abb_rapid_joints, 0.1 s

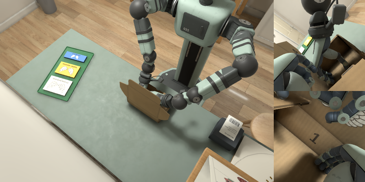R joints 120 2 30 104 25 24 13, 541 -46 866, 7 21 -98, 100 -7 5, 44, tips 13 11 104, 18 68 105, 3 68 105, -10 68 102. L joints 111 22 42 79 -3 -39 -87, 544 24 943, 0 -20 -98, -5 98 -20, 31, tips 13 -9 91, 13 -69 91, 6 -36 63, -9 -34 56. Torso joints 719. Base. Camera 952 234 1878, -38 -30 -88, -58 82 -3
T_ROB_R: MoveAbsJ [119.7,1.8,30.5,104.4,24.7,24.1,13.2], vmax, fine, tool0;
T_ROB_R: g_MoveTo 44.2;
T_ROB_R: Set_thumb [12.7,10.9,104.2];
T_ROB_R: Set_index [17.7,67.6,105.4];
T_ROB_R: Set_middle [3.1,67.7,105.1];
T_ROB_R: Set_ring [-10.4,67.7,102.0];
T_ROB_L: MoveAbsJ [111.2,21.9,42.5,79.3,-2.6,-39.1,-86.6], vmax, fine, tool0;
T_ROB_L: g_MoveTo 31.2;
T_ROB_L: Set_thumb [12.8,-9.0,90.9];
T_ROB_L: Set_index [13.0,-69.2,91.3];
T_ROB_L: Set_middle [5.6,-36.5,62.6];
T_ROB_L: Set_ring [-8.6,-33.9,55.6];
Set_torso [719.3];
Set_base [0.0,0.0,0.0];

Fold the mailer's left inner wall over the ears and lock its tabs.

T_ROB_R: MoveAbsJ [117.1,0.7,29.8,103.2,24.5,26.9,13.6], vmax, fine, tool0;
T_ROB_R: g_MoveTo 29.4;
T_ROB_R: Set_thumb [19.7,23.9,103.3];
T_ROB_R: Set_index [17.7,68.0,105.0];
T_ROB_R: Set_middle [3.0,67.9,105.1];
T_ROB_R: Set_ring [-10.0,67.8,102.0];
T_ROB_L: MoveAbsJ [109.8,20.4,43.0,77.9,-3.0,-38.5,-86.1], vmax, fine, tool0;
T_ROB_L: g_MoveTo 30.6;
T_ROB_L: Set_thumb [12.5,-9.1,90.4];
T_ROB_L: Set_index [13.0,-69.1,91.2];
T_ROB_L: Set_middle [5.6,-36.5,62.7];
T_ROB_L: Set_ring [-8.6,-33.9,56.1];
Set_torso [718.1];
Set_base [0.0,-0.2,0.0];
